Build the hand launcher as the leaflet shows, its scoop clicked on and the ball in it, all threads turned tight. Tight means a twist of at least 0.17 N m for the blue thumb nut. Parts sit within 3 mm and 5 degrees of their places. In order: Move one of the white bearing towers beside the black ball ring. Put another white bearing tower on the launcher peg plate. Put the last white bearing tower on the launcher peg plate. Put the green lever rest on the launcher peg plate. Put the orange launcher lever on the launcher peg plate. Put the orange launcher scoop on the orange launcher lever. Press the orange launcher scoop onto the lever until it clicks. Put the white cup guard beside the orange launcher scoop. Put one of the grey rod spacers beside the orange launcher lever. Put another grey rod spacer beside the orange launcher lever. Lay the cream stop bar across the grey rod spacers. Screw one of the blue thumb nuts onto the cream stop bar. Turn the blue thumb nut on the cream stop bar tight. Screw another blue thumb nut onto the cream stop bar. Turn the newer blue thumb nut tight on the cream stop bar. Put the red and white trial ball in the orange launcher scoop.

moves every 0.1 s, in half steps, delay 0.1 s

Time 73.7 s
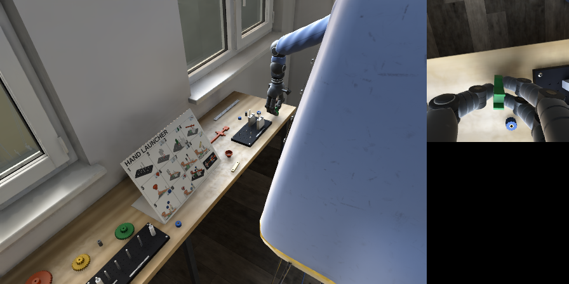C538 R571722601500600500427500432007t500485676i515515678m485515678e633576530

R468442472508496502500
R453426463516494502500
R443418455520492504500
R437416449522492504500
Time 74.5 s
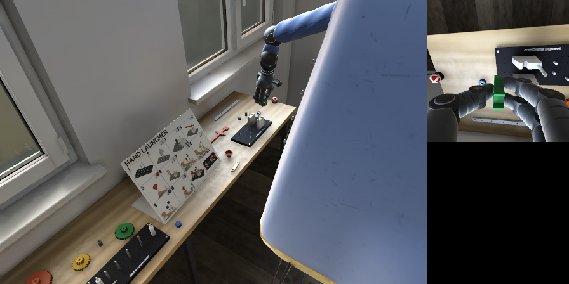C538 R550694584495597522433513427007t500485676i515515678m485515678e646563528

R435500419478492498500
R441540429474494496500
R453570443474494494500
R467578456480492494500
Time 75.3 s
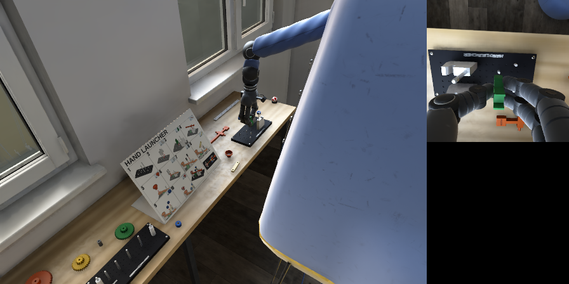C538 R531710561497600499440497420007t500485676i515515678m485515678e627577532

hold
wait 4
R502496498
hold
hold
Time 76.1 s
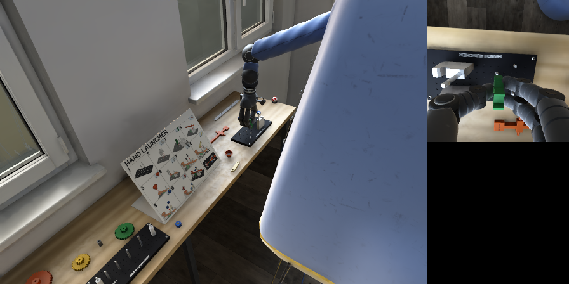C538 R530712560497600498441497420007t500485676i515515678m485515678e626578532

hold
R500510498500498500500
R500524500
R502526500500498500500
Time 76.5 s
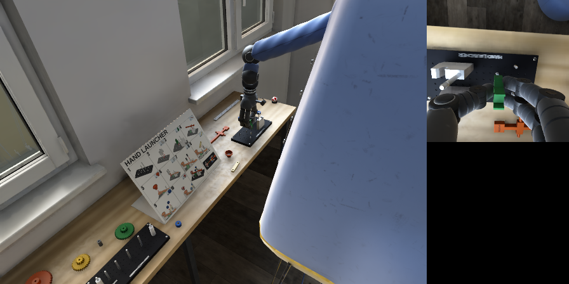C538 R530715560497600497441496419007t500485676i515515678m485515678e626579532

R500520498
R500510496
hold
hold
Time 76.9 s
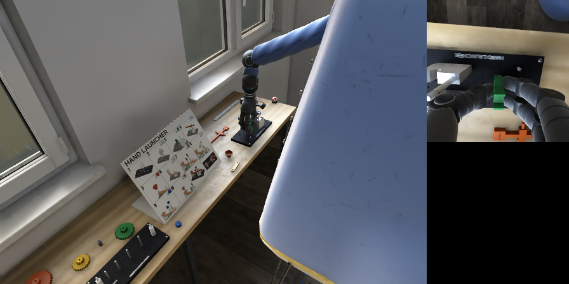C538 R530719560497600497442496419007t500485676i515515678m485515678e624581532

R500498498
R500502498500500502500
R500506498500498504500
R500506498
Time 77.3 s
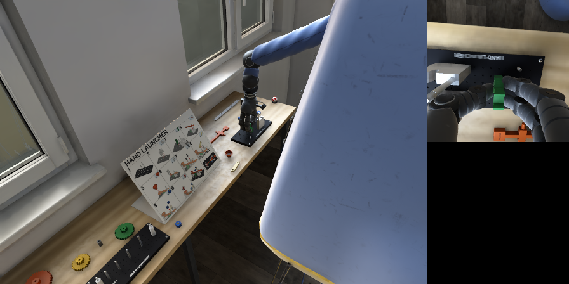C538 R530720560496600497442496419007t500485676i515515678m485515678e625582532

R500506496
R500506498
R500506498
R500506498
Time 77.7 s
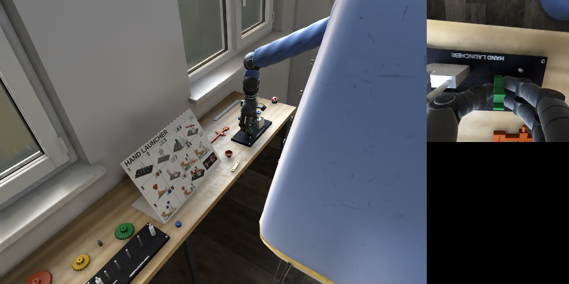C538 R530722560496600497443495418007t500485676i515515678m485515678e625582531

R500506498
hold
hold
R500498498500498500500t500511495i500490496m500490496
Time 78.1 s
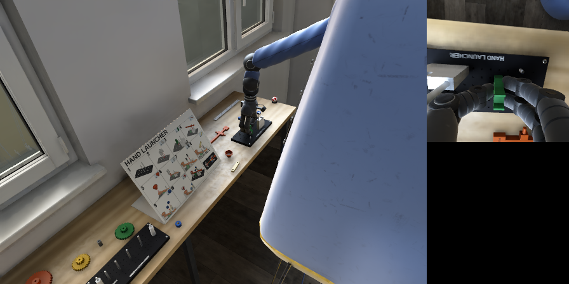C538 R530723560496600497443495418007t500485676i515515678m485515678e624583531

R500496498500496500500t500501500i500499500m500499500
Rt500499500i500501500m500501500
R500494498t500498500i500503500m500503500
R502488498500502502500t500497500i500503500m500504500
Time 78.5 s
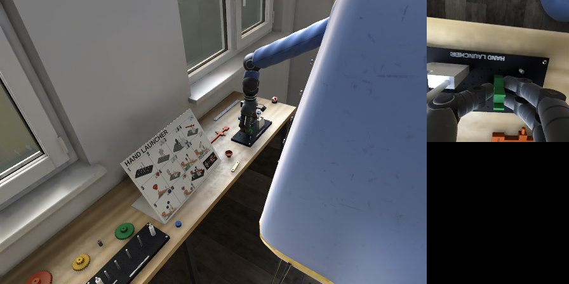C538 R530723560496600497444495417011t500483676i515517678m485517678e624583531

R500478498500504502500t500497500i500503500
R500466496t500497500i500503500e502484504
R496456496502496500500m500502500
R486440494508478500500t500498500
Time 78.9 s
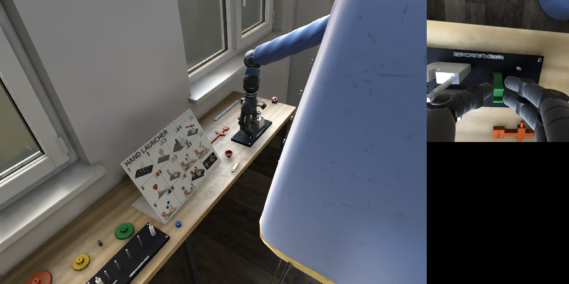C538 R530718560495600497443495418018t500479676i515520678m485520678e626581532

R474430490514458500500t500497500i500502500m500502500
R460438489518448502500
R448450489522444502500
R440468487524444500500
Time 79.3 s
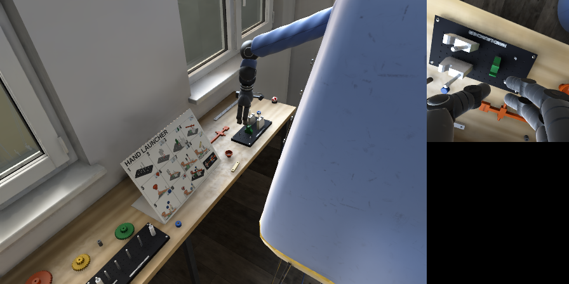C538 R523705559493600507473505404023t500476676i515522678m485522678e627575532

R432480485524442500500
R430490485518442496500
R428494487510440492500e442510511
R426498489500440490500e424508513
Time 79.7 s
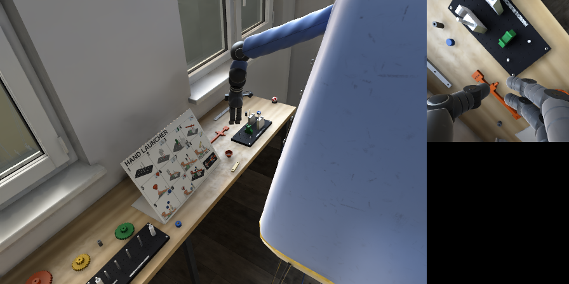C538 R508701557489598518517519403023t500476676i515522678m485522678e620577534

R428502489492442486500e412514511
R432510489488442484500
R434518489486444484500
R444526491488450488500
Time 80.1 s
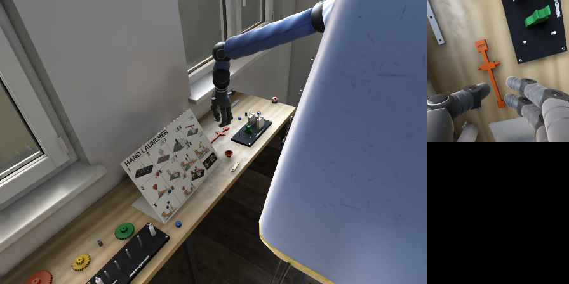C538 R492704555494600507560509421023t500476676i515522678m485522678e602579536

R460528493492458490500
R478528494496470494500
R488524496500482498500
R496514496
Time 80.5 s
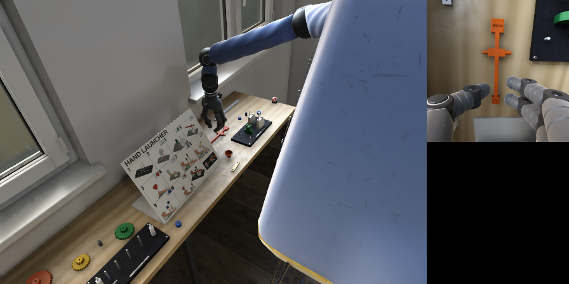C538 R484710554500600500580500440023t500476676i515522678m485522678e585583536

hold
R500496496500500500500
hold
R500500498
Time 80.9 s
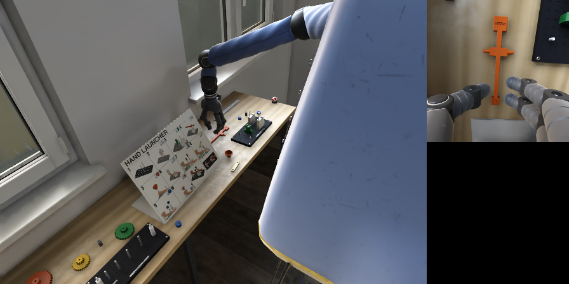C538 R484712554500600500582500442023t500476676i515522678m485522678e583584535

R500520498500500498500
R498542498498500496500
R498552500
R500548500498500498500
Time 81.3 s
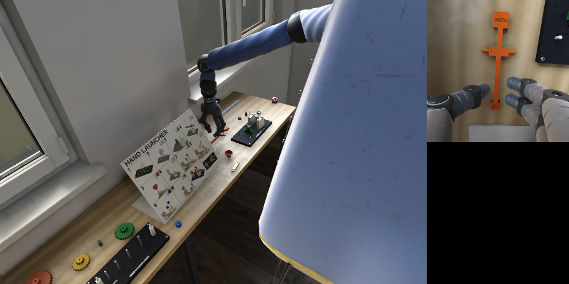C538 R483718554502600499582498442023t500476676i515522678m485522678e580587534

R500534496
R500520498
R500510498
R500508496t500503500i500496500m500496500
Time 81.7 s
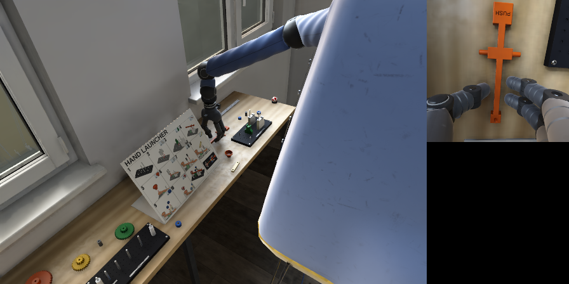C538 R483726554502600498582497442023t500476676i515522678m485522678e577591533

R500508496t500504500i500495500m500495500
R502508498t500504500i500495500m500495500
R502506498t500504501i500495500m500495500
Ri500495500m500495500
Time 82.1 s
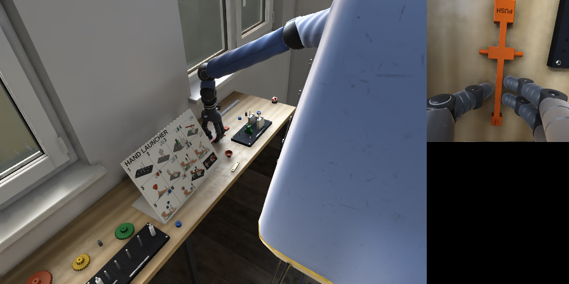C538 R483727554502600498582498442015t500480676i515518678m485517678e576592532

Rt500504501i500495500m500495500
Rt500505500i500494500m500495500
Rt500506500i500494500m500495500
R506506494t500501500i500499500m500494500
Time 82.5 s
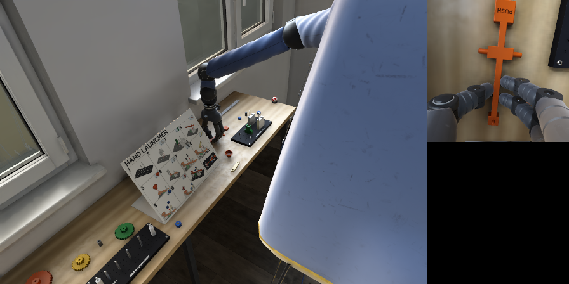C538 R483727555501600499582498442008t500482677i515513679m485512678e576592532

Rt500506498i500496498m500496498
R506506494t500516493i500489495m500490495
R506498494t500525488i500483492m500485492
R504488494t500526487i500482491m500483491
R500476496i500481491m500482491
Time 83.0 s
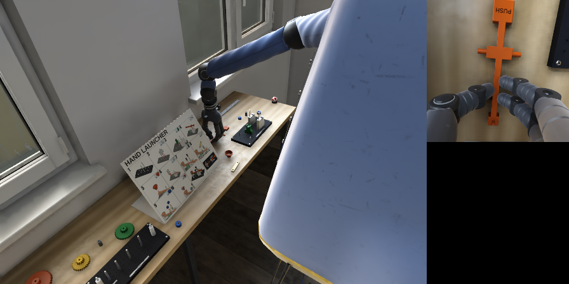C538 R483727554502600498582498442004t500484676i515511678m485510678e577592532

R500470498t500524488
R502480498
hold
R500496498
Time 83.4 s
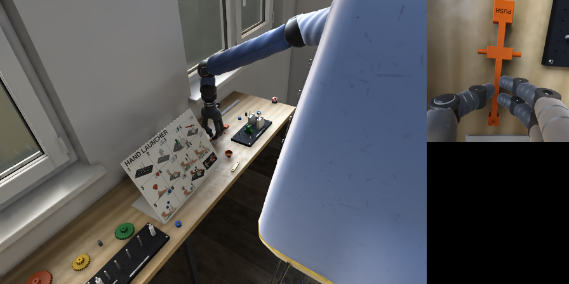C538 R483723554502600498582497442003t500484676i515511678m485510678e578590533

hold
hold
R502488498
R506478498
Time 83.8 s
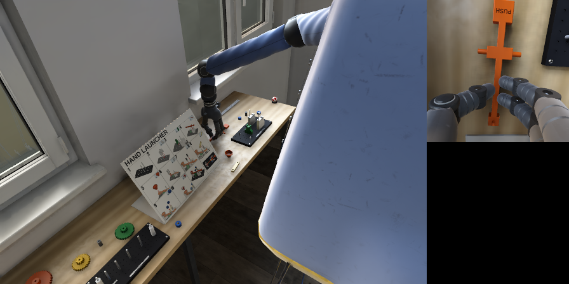C538 R483723554502600498582497442003t500484676i515511678m485510678e577590533

R516458500502500502500
R528436502506500506500e550462515
R542418505510500508500e580454515
R556410507514498510500e600454510
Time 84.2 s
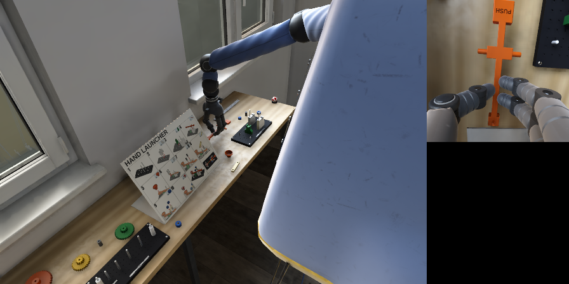C538 R487715555500600500582500442003t500484676i515511678m485510678e585584535

R568414509514498510500e608448506
R580424513512500508500e606450500
R592448517500500502500
R600468520490498498500
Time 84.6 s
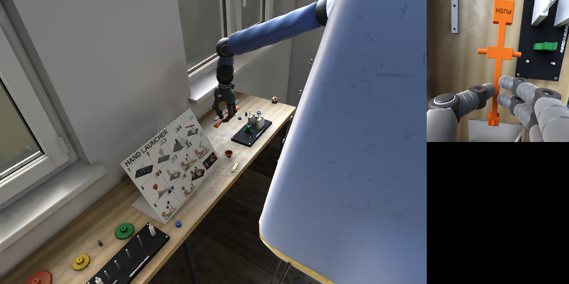C538 R501697558493599511582512443003t500484676i515511678m485510678e609573537

R602484524482498496500
R602494524478498494500
R592504521480500496500
R572512513484500498500
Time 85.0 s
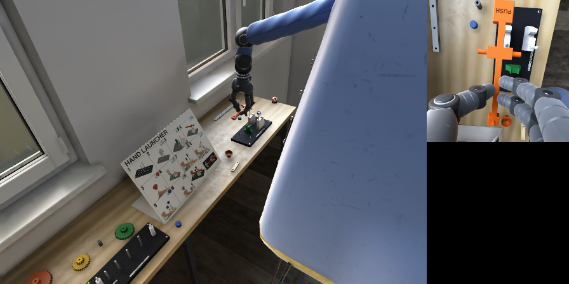C538 R524693563495600500583504444003t500484676i515511678m485510678e625567535

R544520507490498498500
R518524502
R504516498
hold
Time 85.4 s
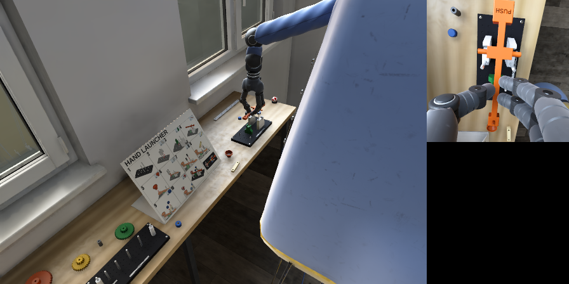C538 R535698566496600491583498444003t500484676i515511678m485510678e629567534

hold
hold
hold
R500504498502500502500
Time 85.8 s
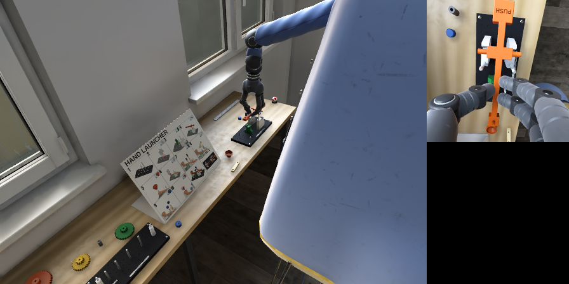C538 R535699565496600491583498444003t500484676i515511678m485510678e629567533

R500512498504500506500
R502518496506500510500
R504522494506500512500
R504518494506500510500
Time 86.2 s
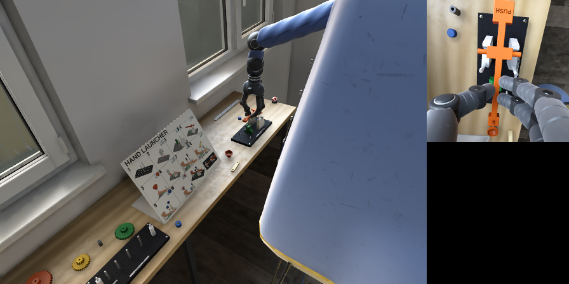C538 R535702566492600494583503444003t500484676i515511678m485510678e632567533

R502510496504500508500
hold
R500498498
hold
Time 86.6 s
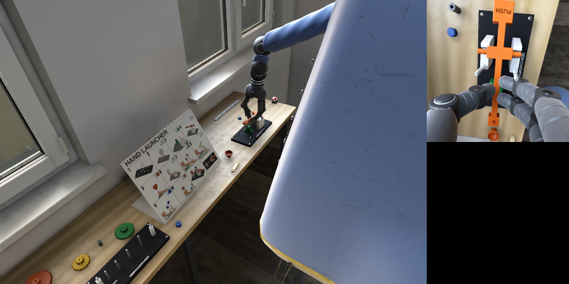C538 R535705565487599496583509444003t500484676i515511678m485510678e635568531

hold
hold
R502500496
R502504496
R500504496
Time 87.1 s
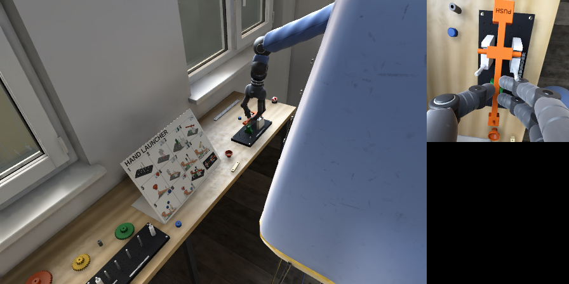C538 R535706565487599496583509444003t500484676i515511678m485510678e635568531

R500504498
R502502496
R504500494
R502500496500500498500
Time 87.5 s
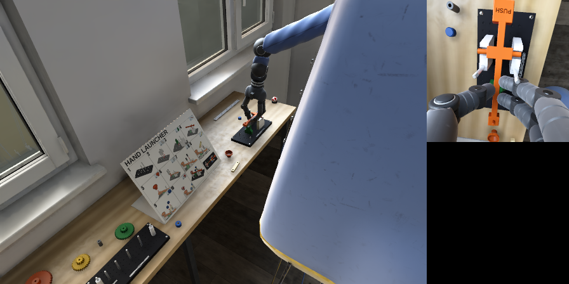C538 R535707565487599496583509444003t500484676i515511678m485510678e635568531

R500502498496500494500
R498506500494500490500
R496508500492500488500
R496506500492500488500
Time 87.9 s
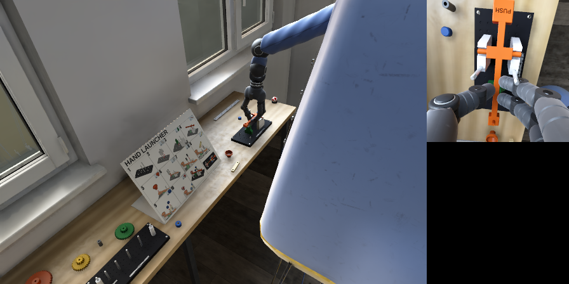C538 R535709565491599494583504444003t500484676i515510678m485510678e631570532

R496506500494500490500
R498506498496500494500
R500506498
R502502498
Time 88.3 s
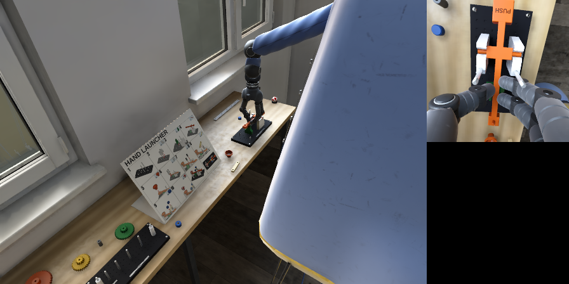C538 R534711565497599489583496444003t500484676i515510678m485510678e624573534

hold
hold
R502498498500498500500t500518492i500486494m500486494
R502496498500496500500t500506498i500495498m500495498
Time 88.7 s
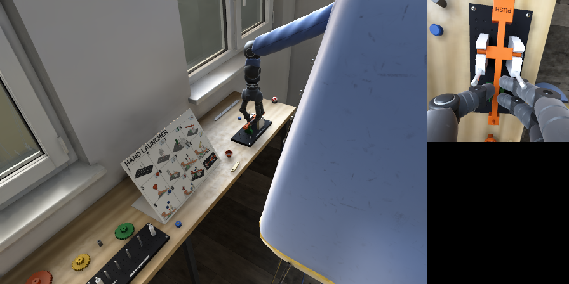C538 R534712565498599489583496444003t500484676i515510678m485510678e623573534

Rt500499500i500501500m500501500
Rt500498500i500502500m500502500
Rt500497500i500503500m500504500
R500494498t500497500i500504500m500504500
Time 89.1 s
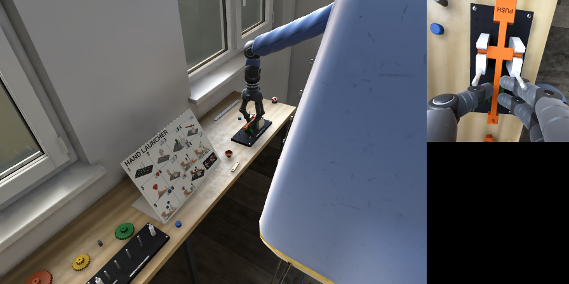C538 R535712565498599489584495446007t500482677i515512678m485511678e623573534

R500486496500502500500t500496500i500507500m500508500
R498478494500504500500t500499500
R494470490
R486464478502504500500
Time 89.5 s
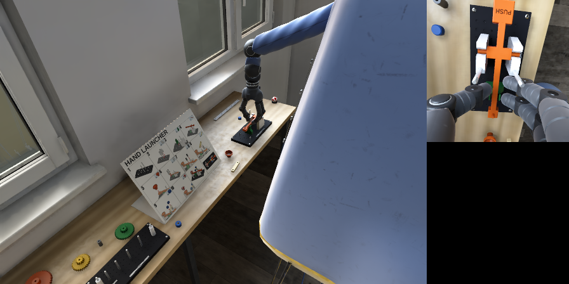C538 R535709565498599489583495444017t500478677i515518678m485518678e624572534

R463462447510518500500e502488502
R439466413518530500500t500496500i500504500m500504500
R426476395520536502500t500487500i500512500m500513500
R426490391514536502500t500484500i500516500m500516500
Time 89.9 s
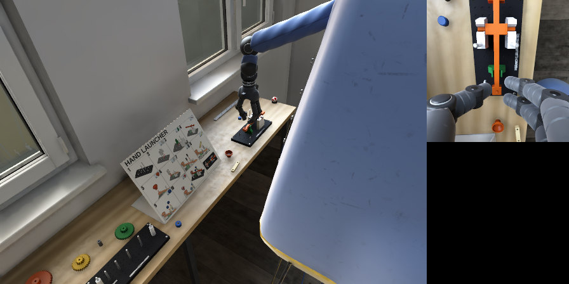C538 R527702555497600496575500434019t500478677i515520678m485520678e625570534

R426506397504536500500t500487500
R428520403496536496500e422540507
R439530415492530494500
R451532431494526496500
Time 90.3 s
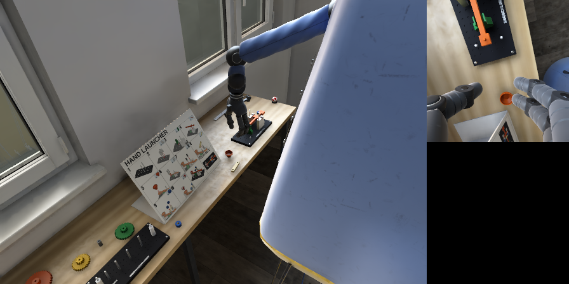C538 R510704532497600503554504416050t500463677i515536678m485535678e614577535

R467530452496518496500
R484524472500510498500
R494514486
hold
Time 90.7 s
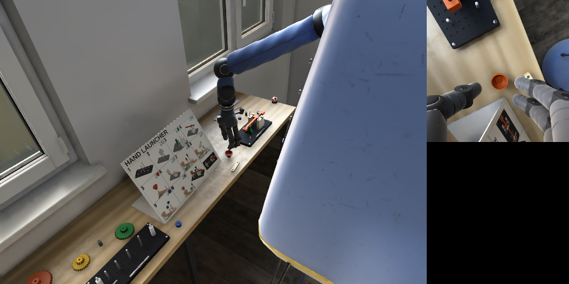C538 R503711521500600500541500409051t500462677i515536678m485536678e603584535

hold
hold
hold
R496512496
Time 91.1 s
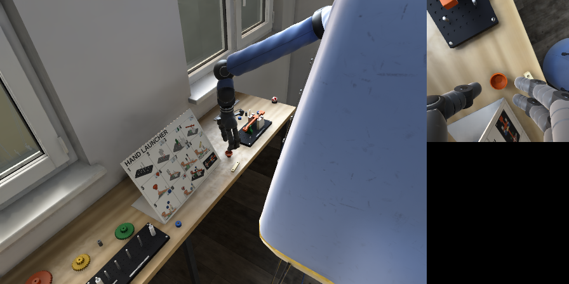C538 R502712521500600500541500409051t500462677i515536678m485536678e602585535

R496528496
R496544496
R496550498498500500500
R498540496
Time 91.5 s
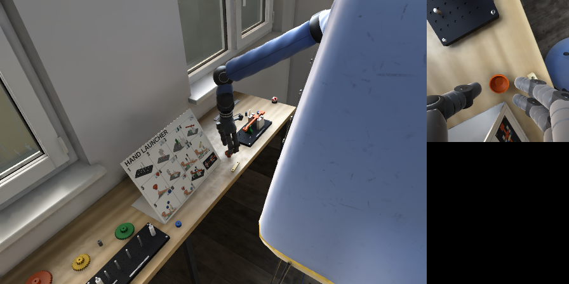C538 R501719521500600500541500409051t500462677i515536678m485536678e600588534

R500526496t500505500i500496500m500496500
R502514496i500495500m500495500
R502506498t500506500i500495500
Rt500506500i500495500m500495500
